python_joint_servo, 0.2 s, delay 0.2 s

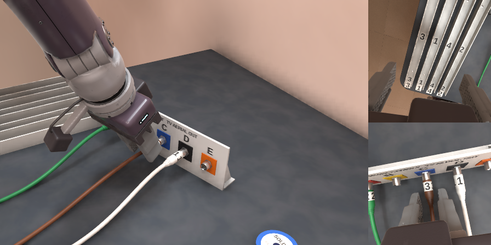R joints -20 41 54 49 -45 9 56, 591 -21 45, 49 7 -87, 13 -99 0, 26. L joints 9 31 13 81 0 55 -9, 517 265 240, 0 0 -100, 0 -100 0, 94. Torso joints 726. Camera 238 -447 437, 61 59 -53, 73 -68 7
right.servo_j([-0.351, 0.713, 0.949, 0.857, -0.789, 0.153, 0.976])
right.gripper.move(0.026)
left.servo_j([0.164, 0.549, 0.226, 1.411, 0.000, 0.954, -0.165])
left.gripper.move(0.094)
torso.move(0.726)

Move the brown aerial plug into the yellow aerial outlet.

right.servo_j([-0.347, 0.785, 0.919, 0.810, -0.786, 0.151, 0.969])
left.servo_j([0.164, 0.549, 0.226, 1.411, 0.000, 0.955, -0.165])
